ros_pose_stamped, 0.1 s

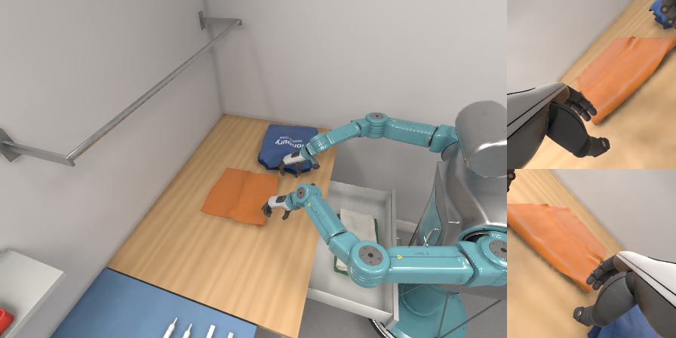R 713 -122 855, 6 0 -100, 100 6 6, 44, tips 15 17 124, 21 76 125, 4 77 125. L 704 117 856, 6 0 -100, -100 5 -6, 44, tips 15 -18 124, 21 -76 126, 4 -76 125. Base. Camera 527 726 1730, 29 -66 -69, -94 -34 -6
right_pose: {position: {x: 0.7127, y: -0.1217, z: 0.8553}, orientation: {x: 0.683, y: 0.729, z: 0.020, w: 0.023}}
right_gripper: {position: 0.0442}
right_thumb: {thumb_x: 0.0152, thumb_y: 0.0172, thumb_z: 0.1243}
right_index: {index_x: 0.0207, index_y: 0.0764, index_z: 0.1253}
right_middle: {middle_x: 0.0039, middle_y: 0.0765, middle_z: 0.1250}
left_pose: {position: {x: 0.7044, y: 0.1170, z: 0.8559}, orientation: {x: -0.689, y: 0.724, z: -0.020, w: 0.020}}
left_gripper: {position: 0.0438}
left_thumb: {thumb_x: 0.0154, thumb_y: -0.0175, thumb_z: 0.1244}
left_index: {index_x: 0.0211, index_y: -0.0764, index_z: 0.1257}
left_middle: {middle_x: 0.0042, middle_y: -0.0762, middle_z: 0.1254}
base: {forward: 0.0000, left: 0.0000, turn_left: 0.000}

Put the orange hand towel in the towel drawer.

right_pose: {position: {x: 0.7311, y: -0.1217, z: 0.8533}, orientation: {x: 0.683, y: 0.729, z: 0.029, w: 0.032}}
right_thumb: {thumb_x: 0.0152, thumb_y: 0.0174, thumb_z: 0.1243}
right_index: {index_x: 0.0207, index_y: 0.0763, index_z: 0.1253}
right_middle: {middle_x: 0.0043, middle_y: 0.0758, middle_z: 0.1248}
left_pose: {position: {x: 0.7249, y: 0.1168, z: 0.8539}, orientation: {x: -0.689, y: 0.723, z: -0.035, w: 0.030}}
left_gripper: {position: 0.0436}
left_thumb: {thumb_x: 0.0153, thumb_y: -0.0177, thumb_z: 0.1244}
left_index: {index_x: 0.0212, index_y: -0.0766, index_z: 0.1259}
left_middle: {middle_x: 0.0043, middle_y: -0.0761, middle_z: 0.1254}
base: {forward: -0.0002, left: 0.0000, turn_left: 0.000}
